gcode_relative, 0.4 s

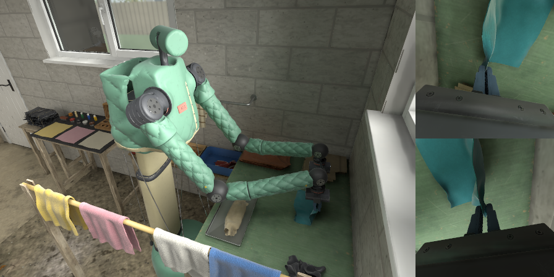R 876 -5 927, 15 0 -99, 99 0 15, 10. L 877 228 927, 15 0 -99, -99 0 -15, 3. Base. Camera 758 -1065 1974, -35 77 -53, 92 38 -6

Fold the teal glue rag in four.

T1 G91 G1 X-12.0 Y0.1 Z2.4 A0.0 B0.0 C0.0 S7.9
T2 G91 G1 X-11.3 Y-0.8 Z2.3 A0.0 B0.0 C0.0 S4.2
